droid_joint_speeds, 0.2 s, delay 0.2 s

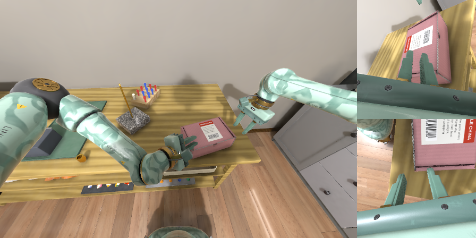R joints 92 55 -88 96 129 -99 -48, 498 -271 151, -8 22 -97, 88 47 3, 40. L joints 102 16 -130 128 5 -78 84, 427 -59 153, 65 -68 -33, -60 -20 -77, 14. Torso joints 292. Base. Head 0 46. Camera 165 0 549, 69 0 -72, 0 -100 0

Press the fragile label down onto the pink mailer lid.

[0.00, 0.09, 0.03, -0.10, 0.06, -0.09, -0.14, 0.64, 0.00, 0.01, 0.00, 0.00, -0.01, 0.01, 0.00, 0.87, 0.000, 0.000, 0.000, 0.00, 0.00, 0.00]
